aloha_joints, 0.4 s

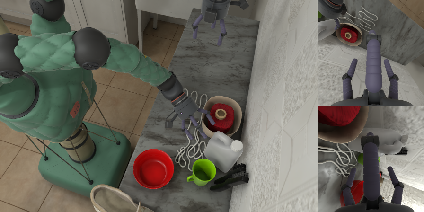R joints -24 62 25 71 -110 61 19, 694 4 119, 76 -41 -50, 62 23 75, 102. L joints -1 33 3 71 -21 74 -117, 619 246 365, 0 0 -100, -82 57 0, 86. Torso joints 239. Camera 664 -444 942, -17 52 -84, 95 31 0
[-0.024, 0.569, 0.058, 1.244, -0.368, 1.290, -2.046, 0.84, -0.423, 1.078, 0.434, 1.236, -1.923, 1.069, 0.333, 1.00, 0.239]

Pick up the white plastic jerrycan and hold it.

[-0.023, 0.568, 0.058, 1.244, -0.367, 1.290, -2.046, 0.85, -0.354, 1.165, 0.398, 1.134, -1.978, 1.022, 0.297, 1.00, 0.239]
